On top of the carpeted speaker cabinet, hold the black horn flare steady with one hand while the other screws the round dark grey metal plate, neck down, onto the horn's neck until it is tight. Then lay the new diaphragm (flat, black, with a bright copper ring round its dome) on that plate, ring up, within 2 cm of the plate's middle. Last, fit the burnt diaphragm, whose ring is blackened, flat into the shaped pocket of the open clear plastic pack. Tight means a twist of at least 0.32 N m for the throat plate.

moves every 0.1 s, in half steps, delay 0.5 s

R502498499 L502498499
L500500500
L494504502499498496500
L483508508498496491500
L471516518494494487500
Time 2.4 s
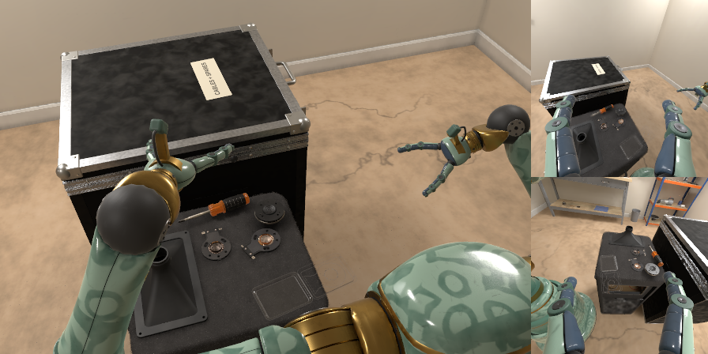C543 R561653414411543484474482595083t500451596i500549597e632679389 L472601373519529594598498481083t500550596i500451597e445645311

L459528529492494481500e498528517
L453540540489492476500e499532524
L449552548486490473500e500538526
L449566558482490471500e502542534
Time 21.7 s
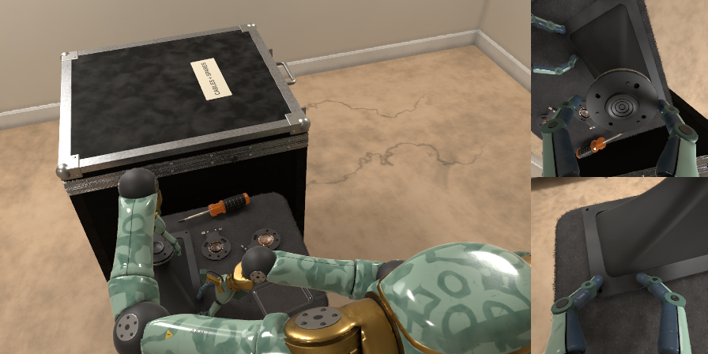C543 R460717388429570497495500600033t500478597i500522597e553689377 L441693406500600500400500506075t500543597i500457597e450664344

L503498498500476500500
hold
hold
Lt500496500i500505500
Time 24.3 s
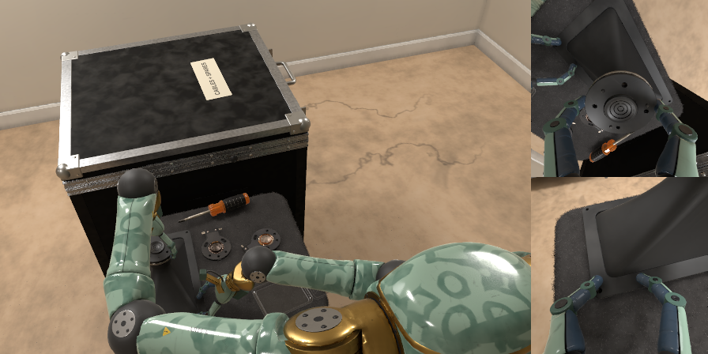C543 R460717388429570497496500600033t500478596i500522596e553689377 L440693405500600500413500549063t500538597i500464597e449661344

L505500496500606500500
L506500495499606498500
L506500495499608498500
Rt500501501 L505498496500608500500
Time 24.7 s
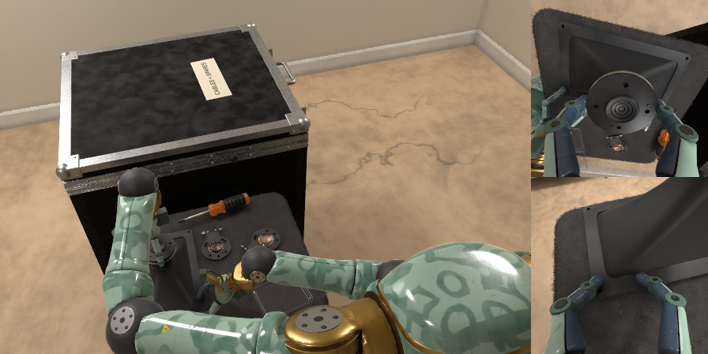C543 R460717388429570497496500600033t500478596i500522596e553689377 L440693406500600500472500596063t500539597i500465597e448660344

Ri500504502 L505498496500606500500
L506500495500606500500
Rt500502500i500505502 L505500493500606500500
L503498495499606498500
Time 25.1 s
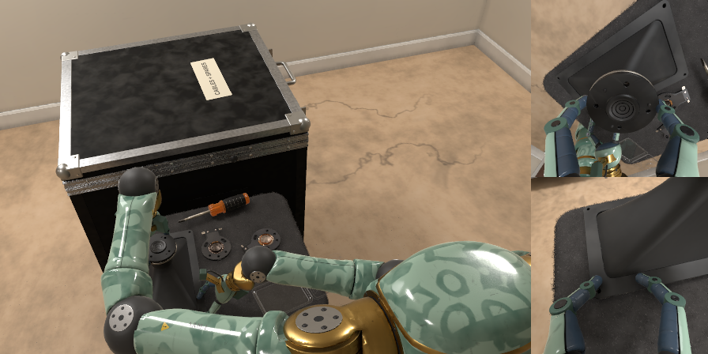C543 R460717388429570497496500600032t500477596i500520596e553689377 L440693406500600499555500583063t500540596i500466597e448658344

Ri500506501 L503498495499606498500i500531495
L505498496500606500500
Rt500502500i500507501 L502500496500606500500
L502498496498606501500
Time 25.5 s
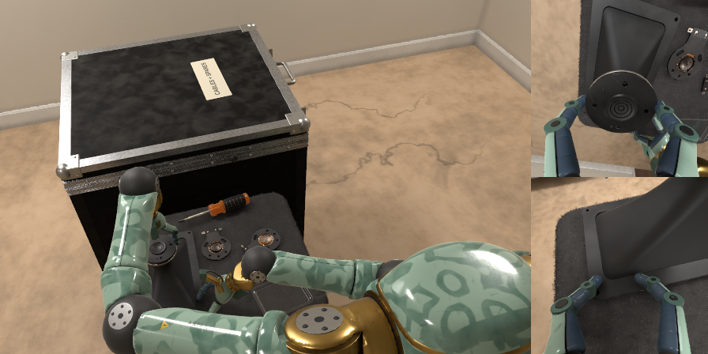C543 R460717388429570497495500600032t500477597i500520597e553689377 L441693406499600500598501521063t500538597i500464597e448657343

Rt500502500i500507501 L500498497498606501500
Ri500507501 L500500497500598500500
L498498497500562500500
Ri500508501 L499498498
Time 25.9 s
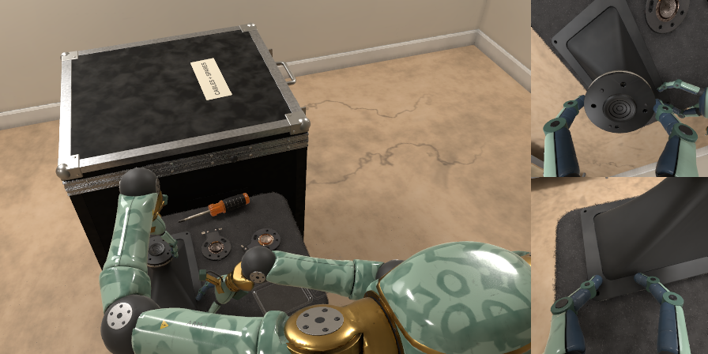C543 R460717388429570497495500600032t500477597i500520597e553689377 L441693406500600500584500446063t500538597i500464597e448657343

hold
R506510501 L500498497500500500500
hold
L502498499
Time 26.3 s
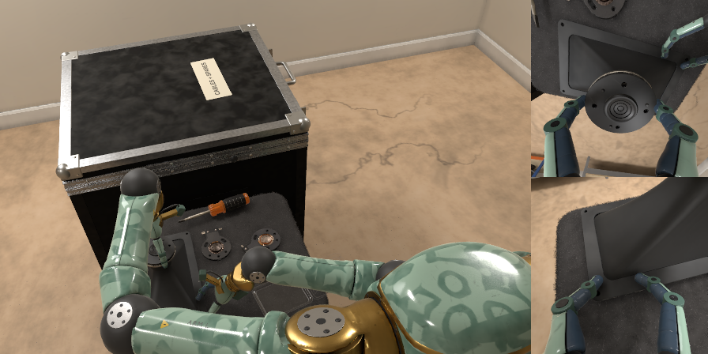C543 R460717388429570497495500600032t500478597i500521597e553688377 L441693406500600501528501404063t500538597i500464597e447656343

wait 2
Rt500499500
Lt500482500i500526497
L502498499500496500500t500492500i500511500
L499498498500492500500t500501500i500499500
L499498498497478500500t500503500i500497500
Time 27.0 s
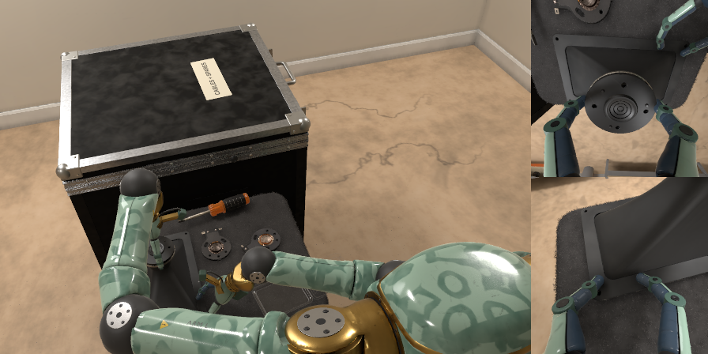C543 R460717388429570497495500600032t500479596i500522597e553689377 L441693406500600500524500403063t500538597i500464597e447656343

L499498498497458500500t500504500i500496500
L502498499500428500500t500504500i500495500
Rt500499500 L502498499501402502500t500502500
L500498497501388502500
L500498500500384500500t500499500
L500498500500382500500
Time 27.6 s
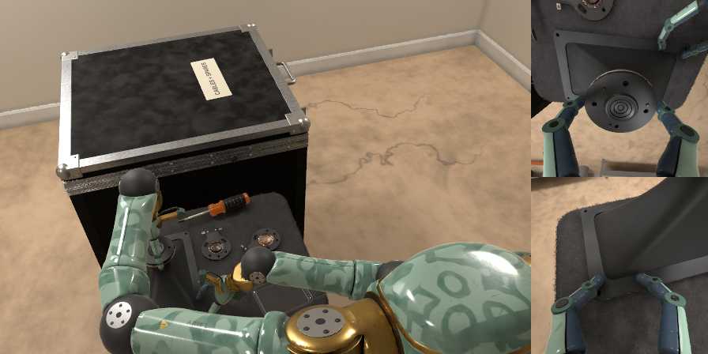C543 R460717388429570497495500600032t500479596i500522597e553689377 L441693406500600500531500405068t500541596i500462597e447656343

L502500499500382500500
L503498498500382500500
Rt500498501 L503498498500382500500
L502498499500382500500
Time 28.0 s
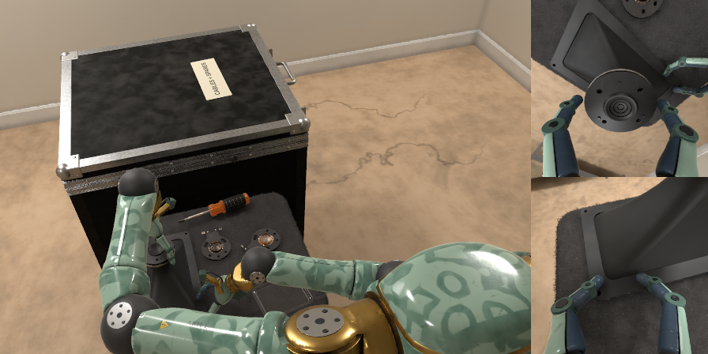C543 R460717388429570497495500600032t500478596i500522597e553689377 L440693406500600500588500452075t500544596i500458597e448657344

L502498499501384502500
L503498498500384500500
L503498498500382500500
Ri500508501 L503498500500382500500
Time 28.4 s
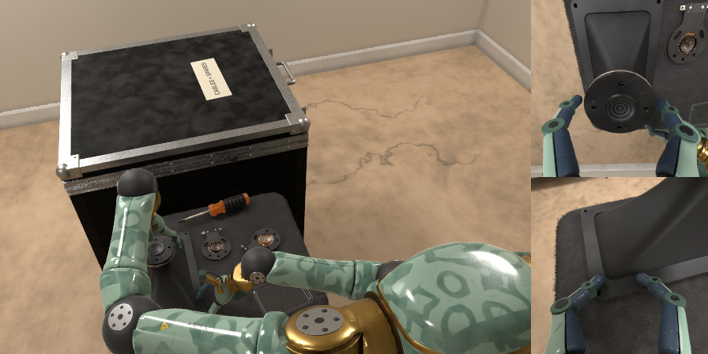C543 R460717388429570497495500600032t500478596i500522597e553689377 L440693406501600500597499526075t500543596i500458597e448658344

L503498500500382500500
L502498499500382500500
L502498499498384501500
Rt500497500 L502498499500384500500
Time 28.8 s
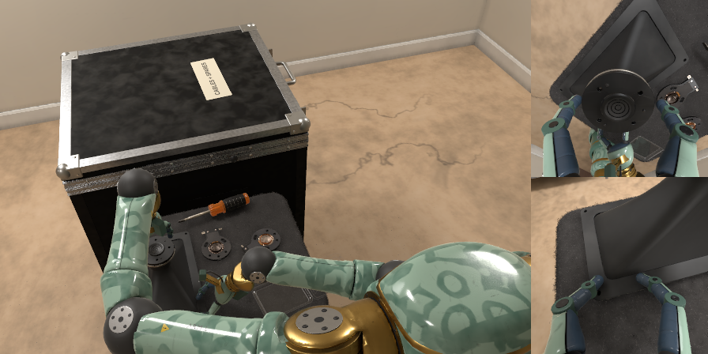C543 R460717388429570497495500600032t500478596i500522597e553689377 L440693406501600500534499594075t500543596i500458597e448659343

L503498498500382500500
L503498498500382500500
L502498499500382500500
L502498499500382500500
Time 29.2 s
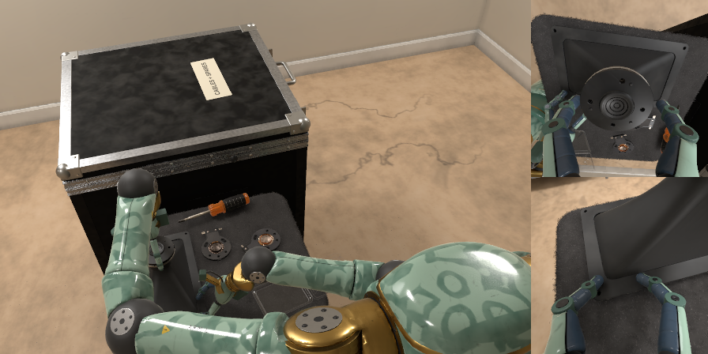C543 R460717388429570497495500600032t500478596i500522597e553689377 L440693406500600501460500591075t500543596i500457597e448660344

Rt500498501 L503500498500382500500
L502498499500384500500
L502498499500386500500
L502498499500422500500
